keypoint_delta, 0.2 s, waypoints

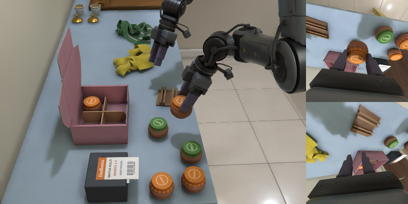R 14 615 1000, -32 87 -37, 49 -18 -85, 30. L 102 602 743, -38 92 -1, 3 0 -100, 55. Base. Camera 754, 1 63 77, 100 -1 0

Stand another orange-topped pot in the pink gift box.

R499500500 L449493502499500506501500497 B500500500
